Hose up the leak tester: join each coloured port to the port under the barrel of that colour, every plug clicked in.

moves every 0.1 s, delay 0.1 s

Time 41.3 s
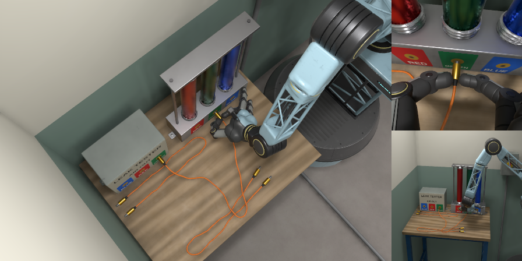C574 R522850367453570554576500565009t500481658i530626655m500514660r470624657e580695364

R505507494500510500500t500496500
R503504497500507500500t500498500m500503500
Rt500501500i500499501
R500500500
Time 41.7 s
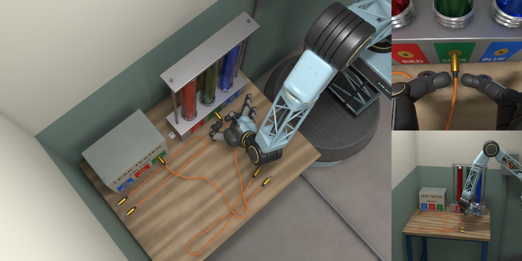C574 R524852365459569559582500557016t500478658i530626655m500517660r470624657e578698362

hold
Ri500499501
hold
hold
R501499499500502500500
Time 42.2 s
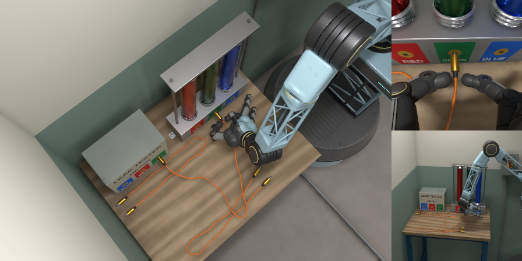C574 R524852365459570559582500557014t500480658i530625657m500518660r470624657e578698362

hold
hold
hold
Rt500504500m500496500
Rt500505500m500495500
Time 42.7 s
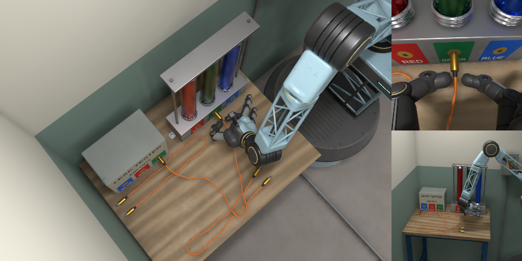C574 R524852365460570559583500556013t500480658i530625657m500517660r470624657e578698362

Rt500505500m500495500
Rt500504500m500495500
Rt500504500m500495500
Rt500499500m500495500
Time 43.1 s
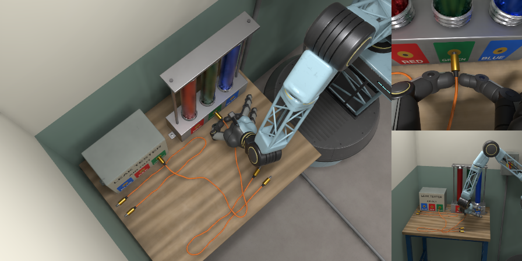C574 R524852365460570559583500556003t500485658i530625657m500512661r470624657e578698362

Rm500494499
Rt500507496i500497503m500488493r500497502
Rt500513493i500493506m500482488r500493506
Rt500513493i500493506r500493506
